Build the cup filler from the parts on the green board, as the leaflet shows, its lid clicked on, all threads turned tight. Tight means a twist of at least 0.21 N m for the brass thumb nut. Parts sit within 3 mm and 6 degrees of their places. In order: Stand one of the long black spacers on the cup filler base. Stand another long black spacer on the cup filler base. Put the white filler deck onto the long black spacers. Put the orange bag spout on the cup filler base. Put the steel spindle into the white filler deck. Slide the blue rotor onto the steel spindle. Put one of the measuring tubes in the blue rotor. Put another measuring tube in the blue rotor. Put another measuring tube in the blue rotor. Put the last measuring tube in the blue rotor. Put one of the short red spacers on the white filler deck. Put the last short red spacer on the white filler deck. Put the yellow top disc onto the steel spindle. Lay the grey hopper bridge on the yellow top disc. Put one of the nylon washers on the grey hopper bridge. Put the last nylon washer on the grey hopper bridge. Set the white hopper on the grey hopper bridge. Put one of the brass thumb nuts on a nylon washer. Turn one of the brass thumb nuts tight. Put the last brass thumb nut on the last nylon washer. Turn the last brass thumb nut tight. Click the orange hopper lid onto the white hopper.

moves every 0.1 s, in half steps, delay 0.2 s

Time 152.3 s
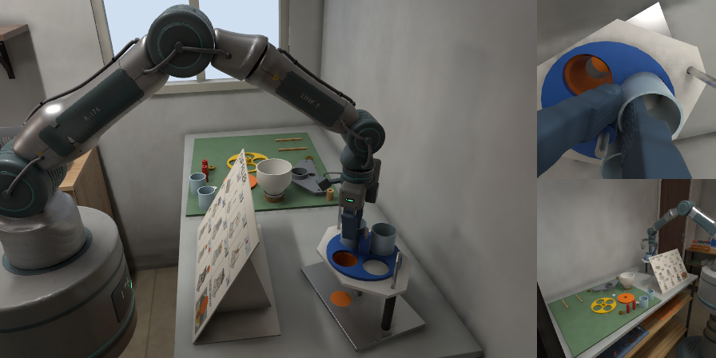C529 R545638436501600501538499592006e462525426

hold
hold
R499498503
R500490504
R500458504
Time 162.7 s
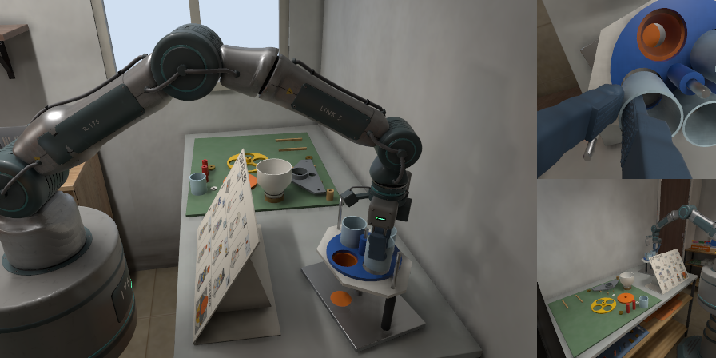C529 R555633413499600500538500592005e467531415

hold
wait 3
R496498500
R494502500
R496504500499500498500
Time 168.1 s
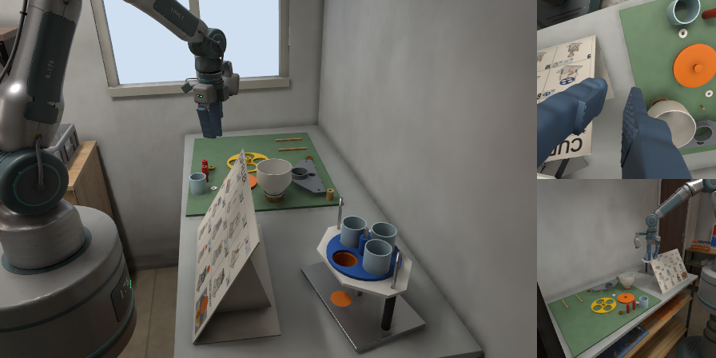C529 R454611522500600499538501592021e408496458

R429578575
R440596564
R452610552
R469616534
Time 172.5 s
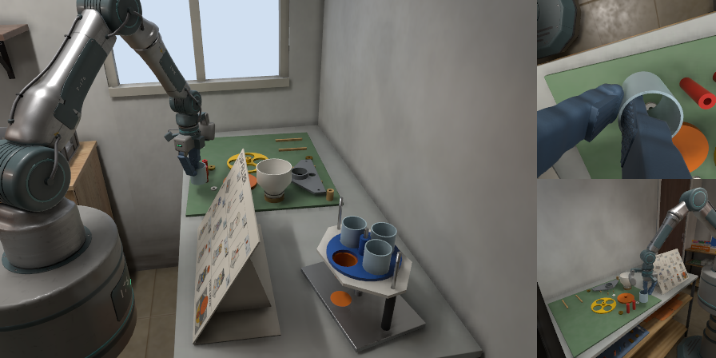C529 R435651545500600500538500592006e409516485

R583400455
R595414446
R601428439
R605438435
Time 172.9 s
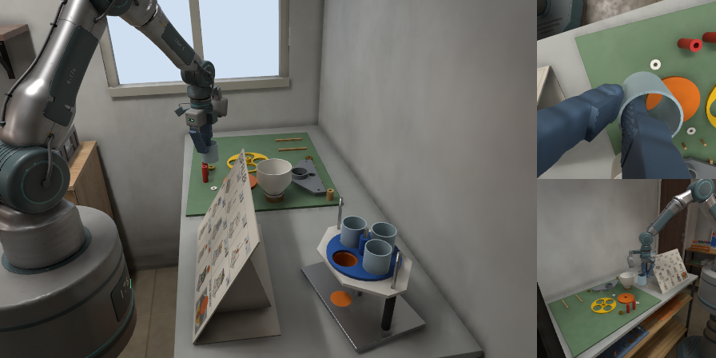C529 R451629536499600500538500592006e413506471

R608448432
R611456427
R609462423
R607466419
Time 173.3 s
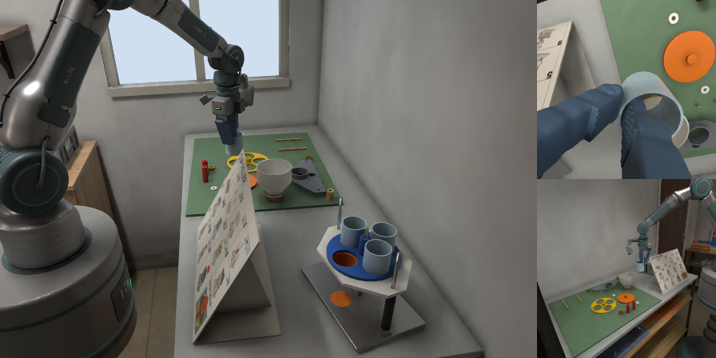C529 R474618523499600500538500592006e421503462

R606472416
R604478412
R602482406
R599484403
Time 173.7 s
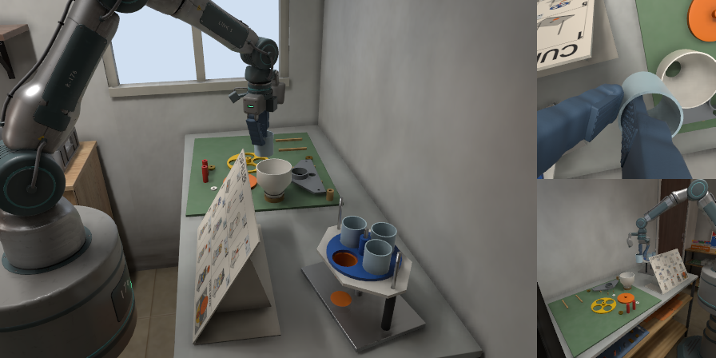C529 R497613505499600500538500592006e430504454

R595486399
R589488395
R582490389
R576490385
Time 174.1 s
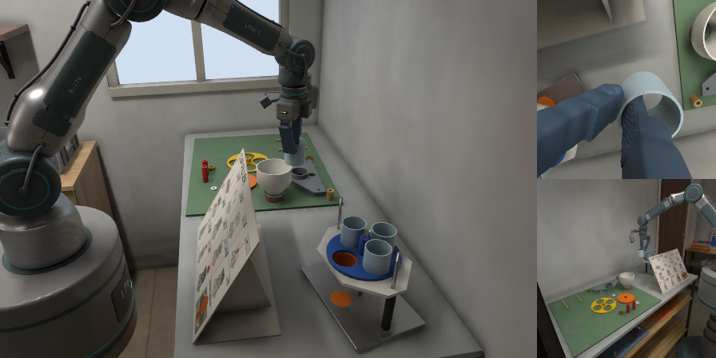C529 R518610485499600500538500592006e439507445

R567490380
R559488374
R548488370
R537490368
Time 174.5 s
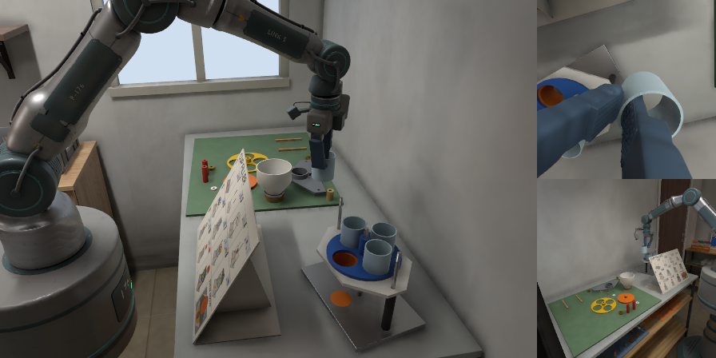C529 R533608460499600500538500592006e447510435

R525498366
R515512368
R503546386
R497580415
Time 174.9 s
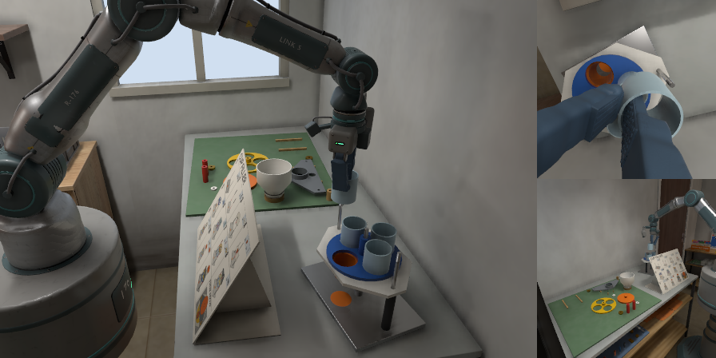C529 R539609432499600501538500592006e450511423

R497596456
R497592486
R496568502
R497542503
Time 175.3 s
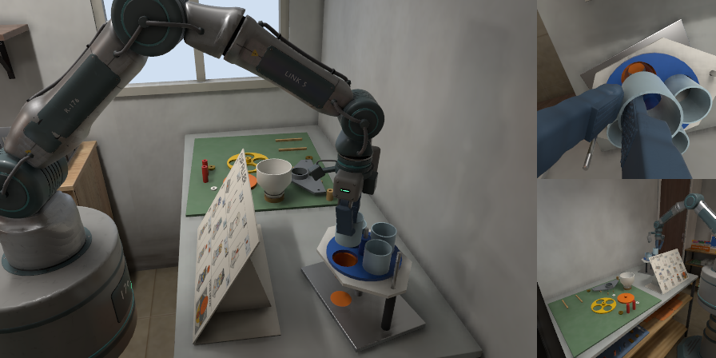C529 R539627420499600501538500592006e456516418

R496518502
hold
hold
hold
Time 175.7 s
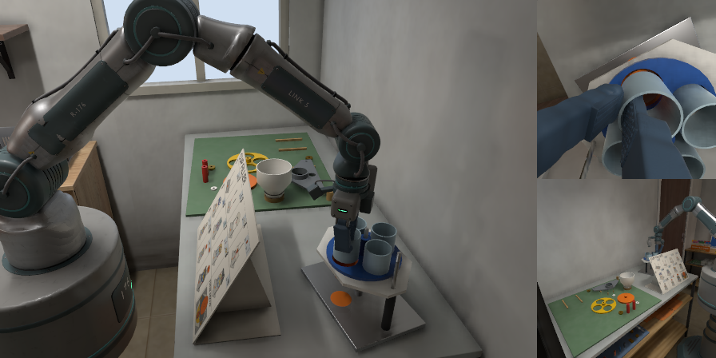C529 R539633420500600500538500592006e457518418

hold
hold
R499496503
R497496503
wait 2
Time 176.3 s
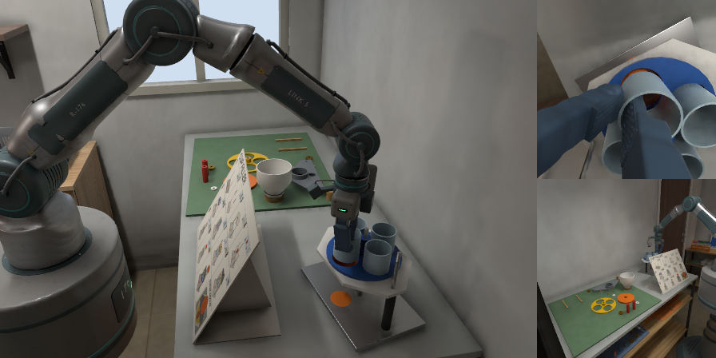C529 R539633420500600500538500592006e457518418

hold
R498500501
R498502501
R497504499
R497506499502500499500
R497506499
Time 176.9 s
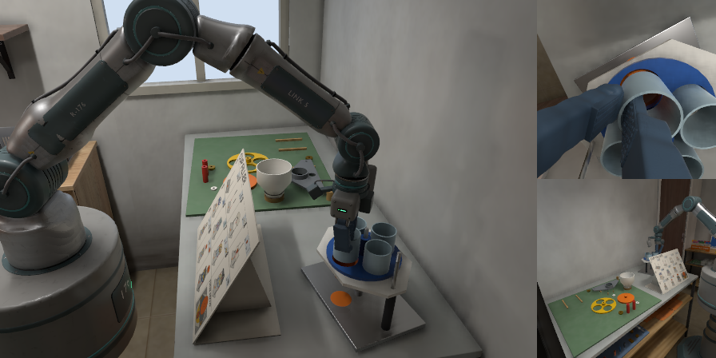C529 R539634420500600500538500592006e458518418

R497506499
R498504501
R496506502
R496506502
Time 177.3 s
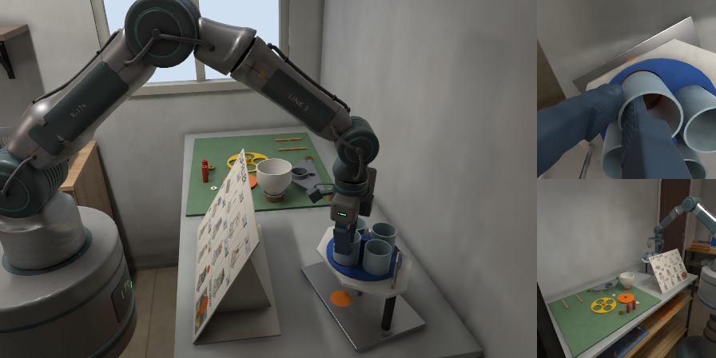C529 R539636420500600501538499592006e458519418

R498506501
R498502501
hold
hold
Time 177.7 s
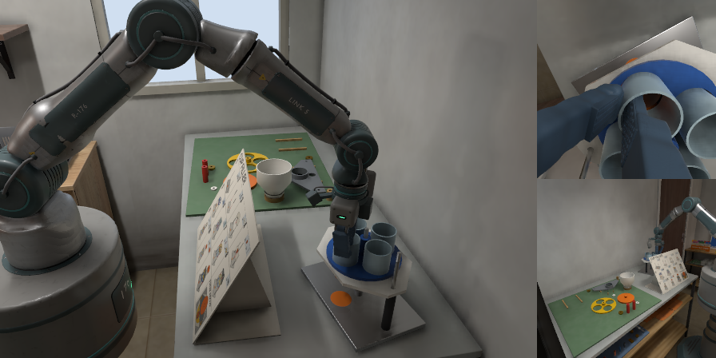C529 R539637420500600501538499592006e459520418

hold
R497498499500500500512
hold
hold
hold
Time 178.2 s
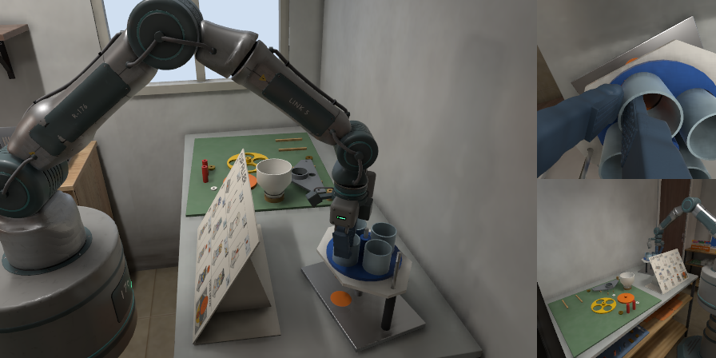C529 R539637420500600501538499592014e459520418

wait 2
R500496504
R500490506
R500458504
R499424507500500500512
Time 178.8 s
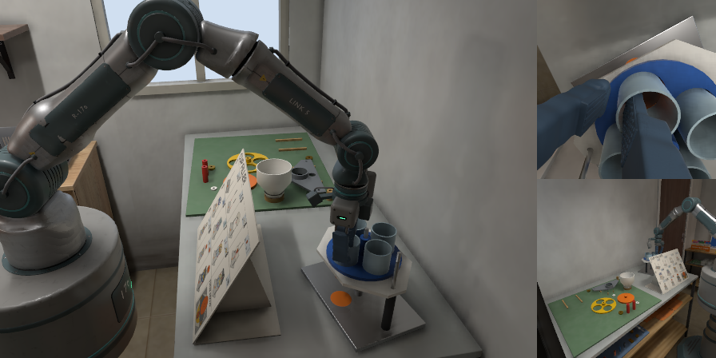C529 R539637421500600501538499592018e459520418

R498404533500504500500
R501410566500510500500
R502444601500514500500
R497480624500516500500
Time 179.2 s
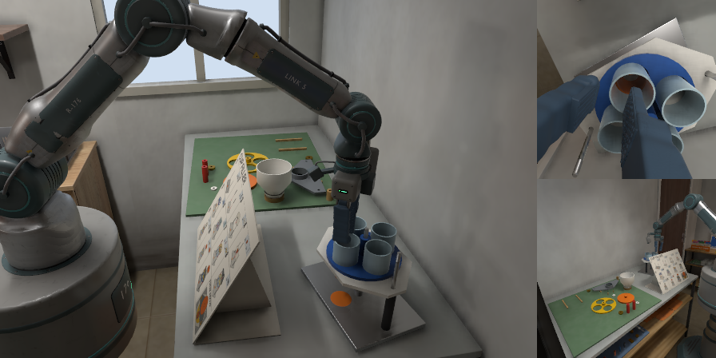C529 R540620427500600501541499591030e453514421

R488506635500518500500
R480516635500518500500
R470520630500518500500
R464520628502518499500
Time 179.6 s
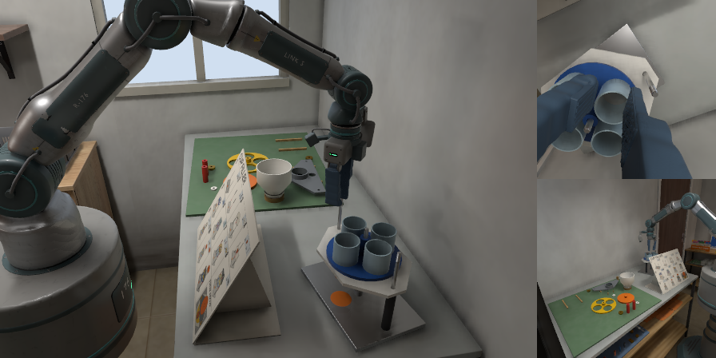C529 R538619454500600500553500585030e453515434

R455518624503518501500
R447518622503518500500
R441518618500518500500
R435520616500518500500
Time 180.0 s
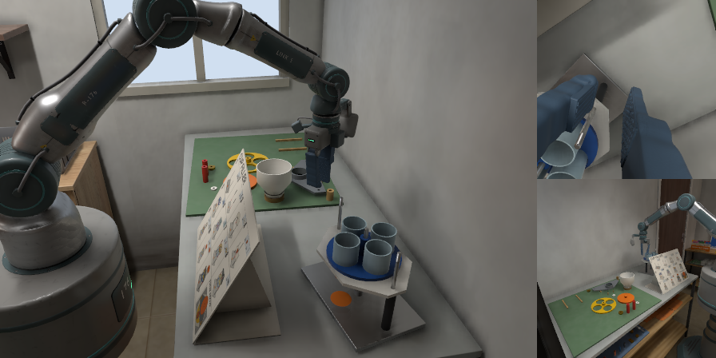C529 R529624481500600500564500577030e450517447

R429518613503516500500
R423516608503516500500
R419516603503516500500
R414516600501516501500
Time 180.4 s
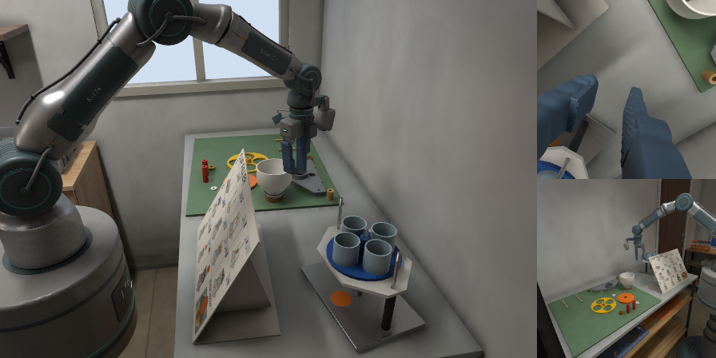C529 R515628505500600500573500568030e444518459

R411516597501514501500
R408514595500514500500
R404514589500514500500
R401514588502514501500
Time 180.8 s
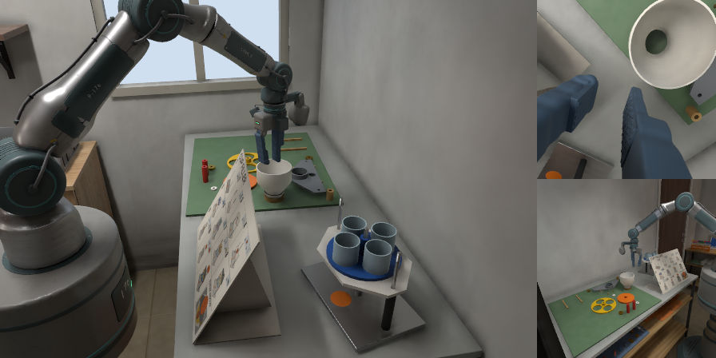C529 R496632527500600499580501560030e436519470

R398514585502514501500
R397514582502514501500
R392514581502512501500
R393516578502512501500
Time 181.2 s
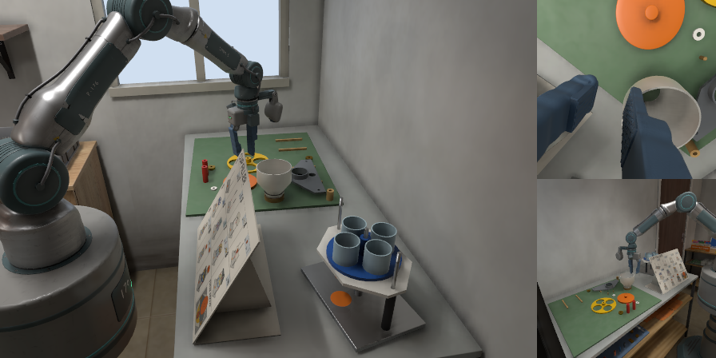C529 R475636545500600499586501551030e427521480

R391522574502512501500
R394532570502512501500
R399546563502512501500
R410558554502510501500
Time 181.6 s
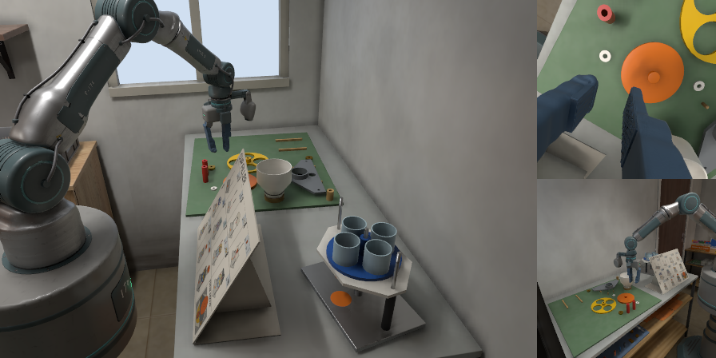C529 R453641562500600499590501543030e417525490

R440558535
R472546514502502501500
R493524501
hold
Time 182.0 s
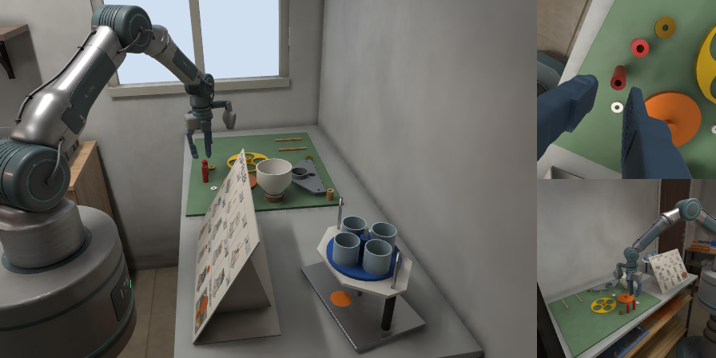C529 R439653570500600499592501539030e412532498

hold
hold
hold
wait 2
R500498496
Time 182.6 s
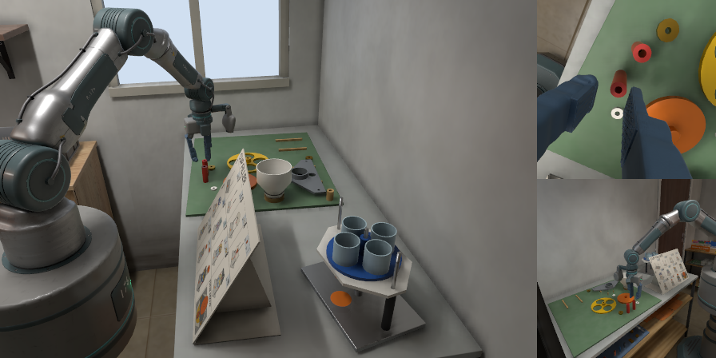C529 R439654570499600500592501538030e412533498

hold
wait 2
R501508498
R503522499
R503542499
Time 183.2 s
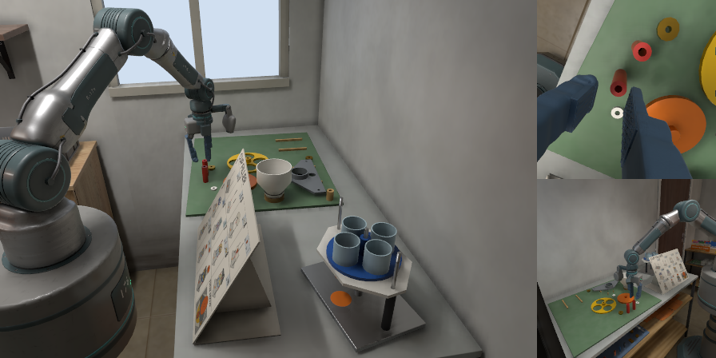C529 R440655570499600500592501538030e412533498

R499554497
R495548496
R495528496
R495510496
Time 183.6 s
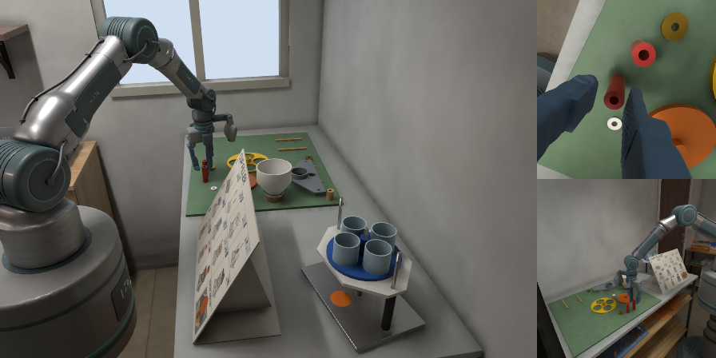C529 R440666570499600499592501538030e414539501

hold
hold
R498496499500500500470
hold
R499498497
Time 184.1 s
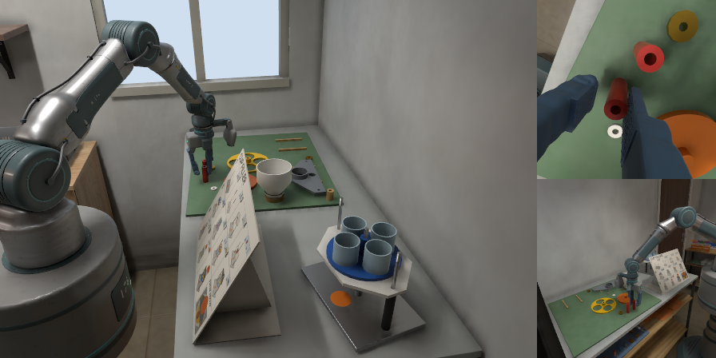C529 R440667569499600500592501538030e414540502

hold
hold
hold
hold
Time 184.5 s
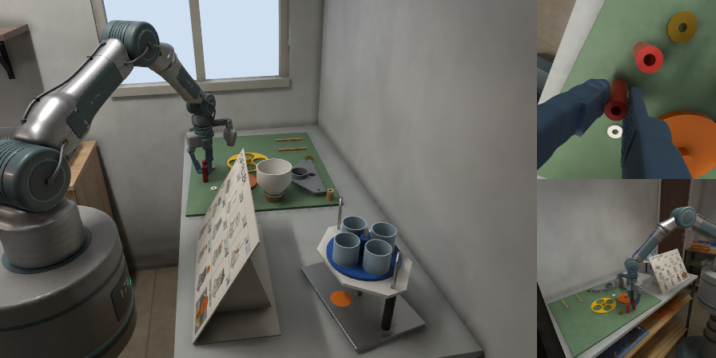C529 R439667569499600500592501538018e414540502

hold
R499464497
R502428496
R510390487
R524378473
R546382452
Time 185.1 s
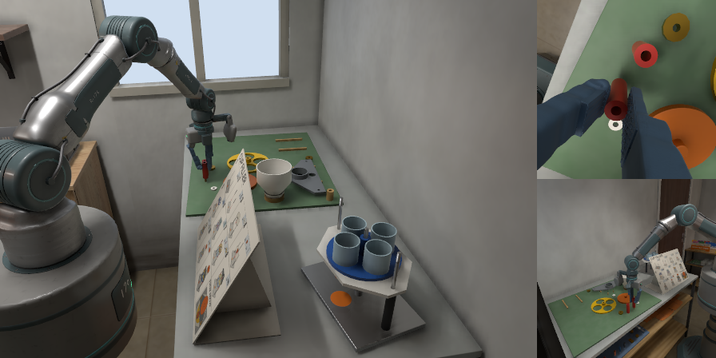C529 R440658569499600500592501538018e413532497

R567402435
R581422421
R587436413
R589450407
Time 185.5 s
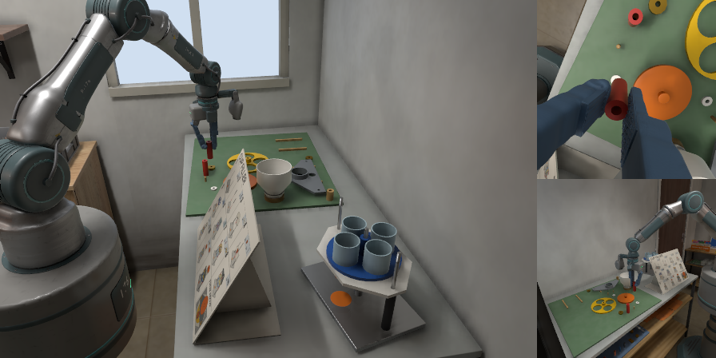C529 R451635559499600500592501539018e416518484

R592460404
R593470402
R592474400
R591478397
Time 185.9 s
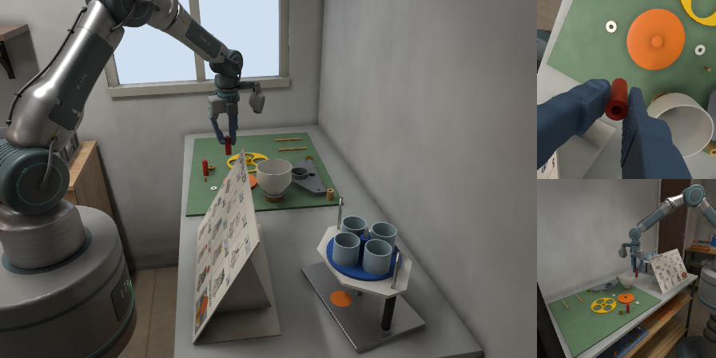C529 R471626540499600500592501539018e424511472

R590478395
R590478395
R588478394
R586478393
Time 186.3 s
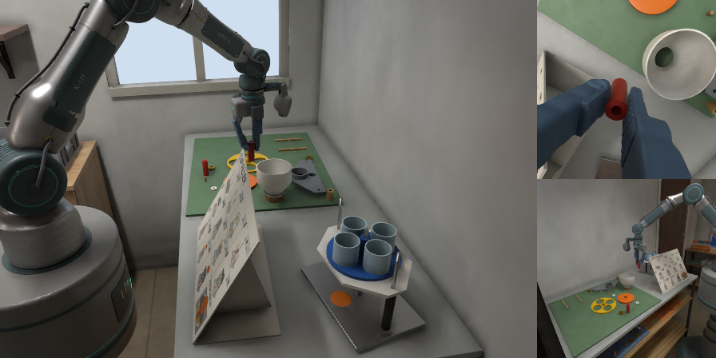C529 R490622518498600500592501539018e431508461

R584478392
R583478392
R581480391
R582478389
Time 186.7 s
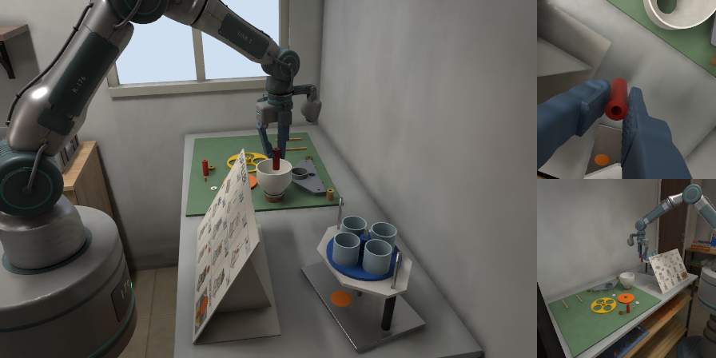C529 R509617496499600501592501539018e438508450

R580478388
R576478387
R574478386
R573476383
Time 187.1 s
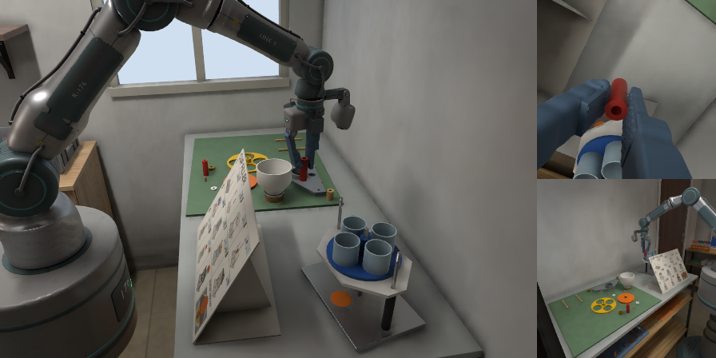C529 R526613473499600501592501539018e446511440

R571476382
R568478381
R565478382
R563478381
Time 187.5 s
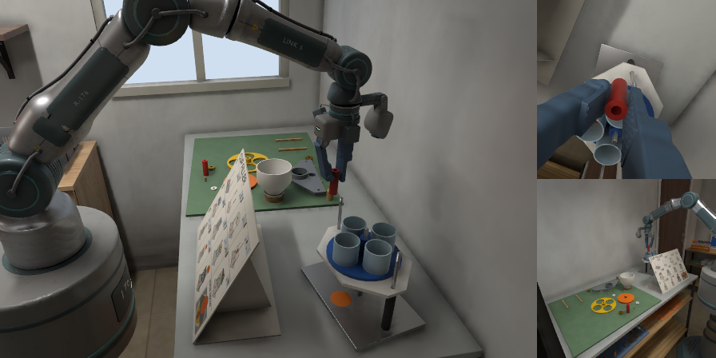C529 R542609449499600501592501539018e454516429

R562478379
R560482378
R556492383
R544520406
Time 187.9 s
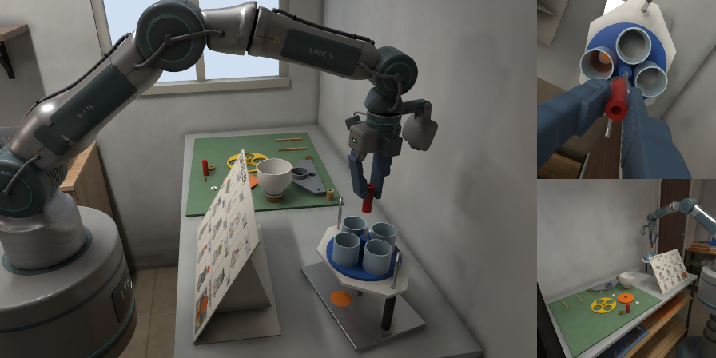C529 R556605423499600501592501539018e464526418

R527540436
R511536470
R500514494
hold
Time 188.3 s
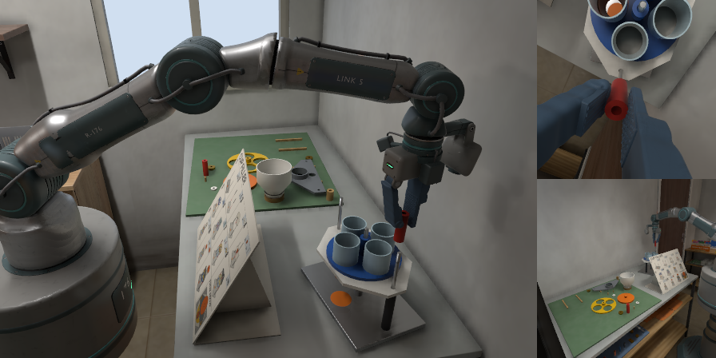C529 R565610405499600501592501539018e470538411

R496498505
hold
hold
hold
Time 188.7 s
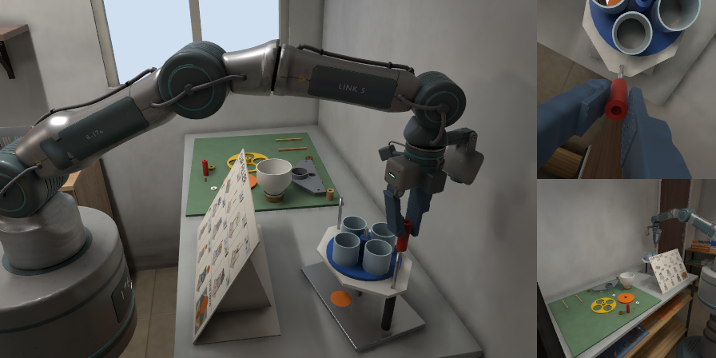C529 R565611405499600500592501539018e470537411

hold
R495498502
R493498506
hold
hold
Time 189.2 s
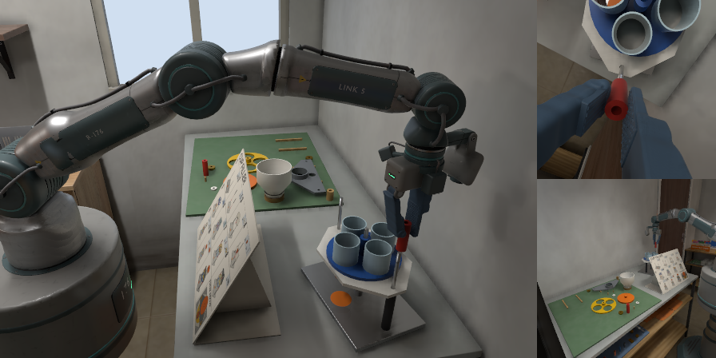C529 R565611405499600501592501539018e470537411

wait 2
R496500500
R496504500
R497506501501500498500
R497506501
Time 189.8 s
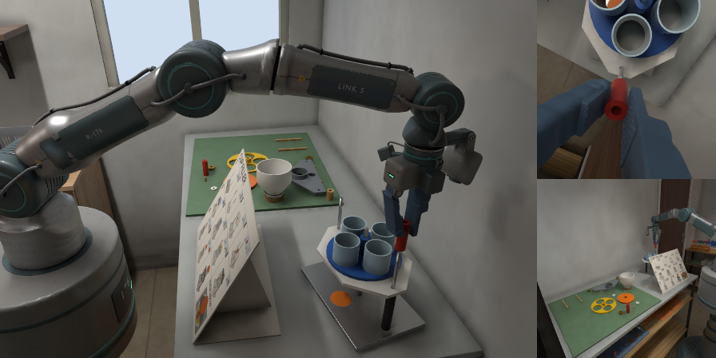C529 R565612405499600501592501539018e470537411

R496506500
R497506501
R497506503
R497506503
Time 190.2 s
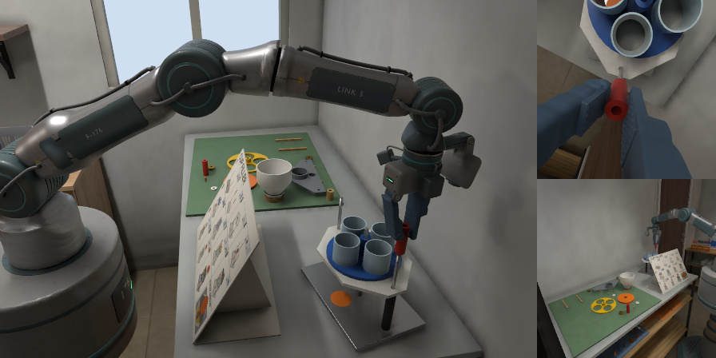C529 R565614405500600501592500539018e470537411

R495504502
R496500500
hold
hold
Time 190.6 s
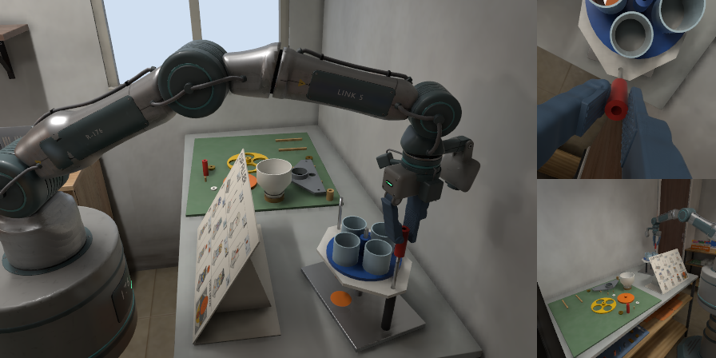C529 R565615405500600501592500539018e470537411

R497510503
R497524503
R497548501
R497564501
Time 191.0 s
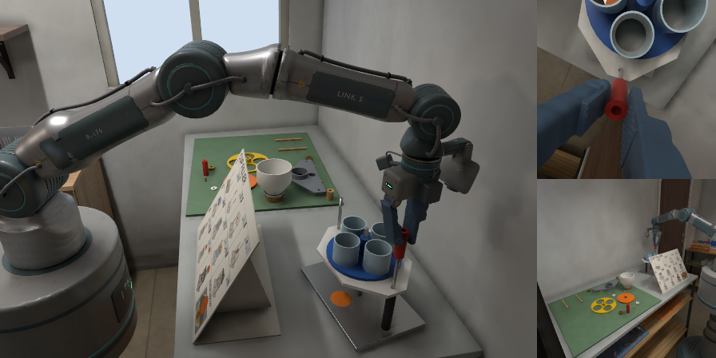C529 R565618405500600501592500539018e470537411

R497572501
R497564503
R497546503
R497528501500500500512
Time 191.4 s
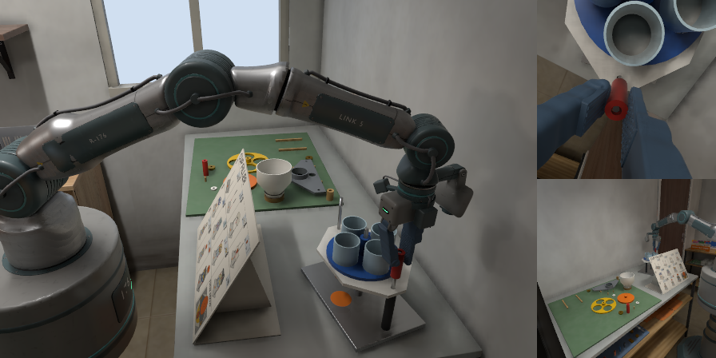C529 R565632405499600501592500539018e473542411

R497510501
hold
hold
hold
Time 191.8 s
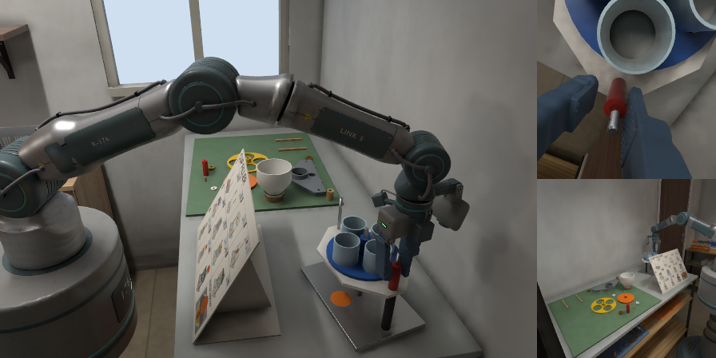C529 R565636405499600501592500539030e474544411

hold
R499496502
R501494503
R500480504
R498460504
R497426501
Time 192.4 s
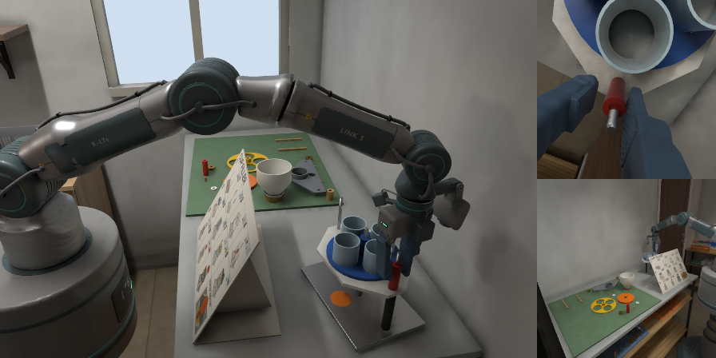C529 R565636406499600501592500539030e474544411

R493404506
R482404533
R466426570
R453458602
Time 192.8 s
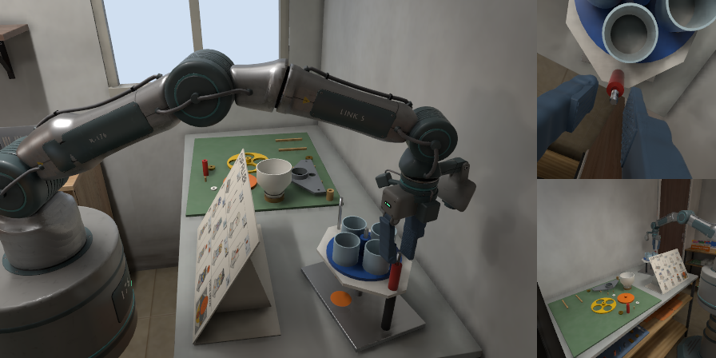C529 R565620407500600501592500539030e470537412

R443486619
R436502625500500500500
R435506624
R434508622
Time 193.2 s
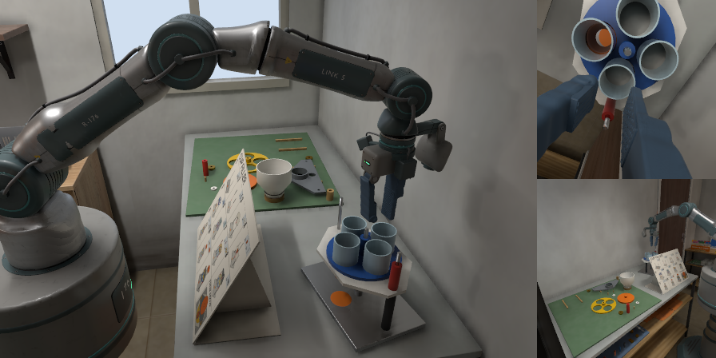C529 R555614428500600501592500539030e461523423

R432508621
R430508620
R426508619
R425508616
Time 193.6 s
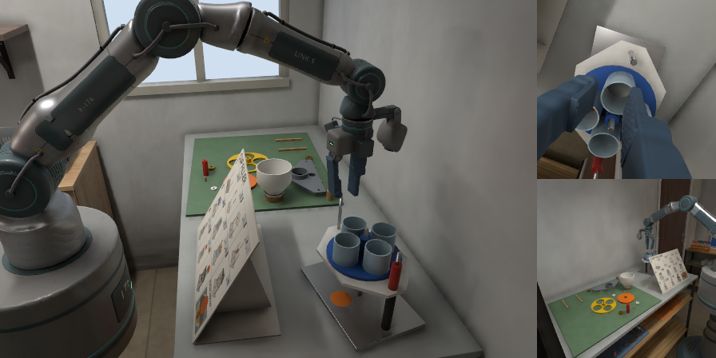C529 R541616454500600500592500538030e453516435

R425506616
R423506615
R420508612
R419508611
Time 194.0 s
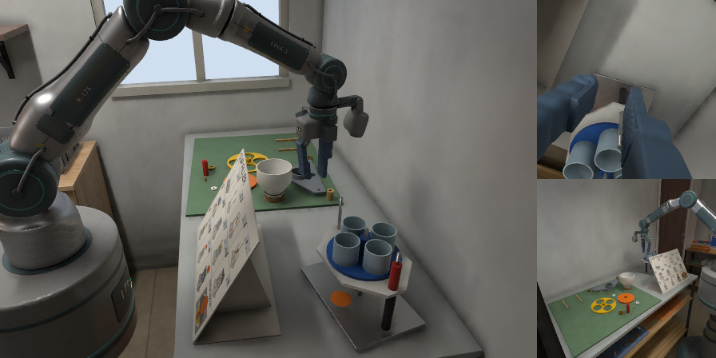C529 R526618479500600500592500538030e445512446

R419508609
R418506609
R416506608
R414506607
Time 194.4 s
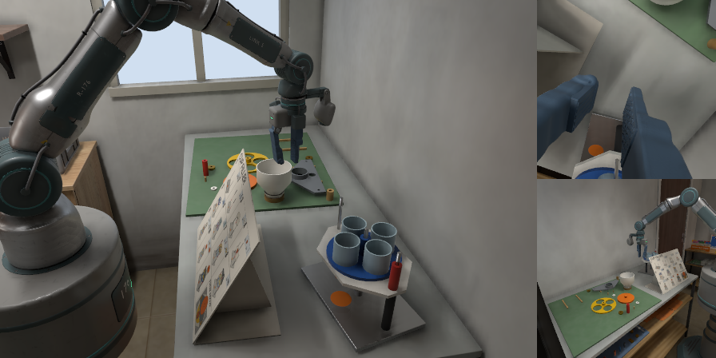C529 R509620503500600500592500538030e438511457

R413506604
R411506604
R411508604
R409508603
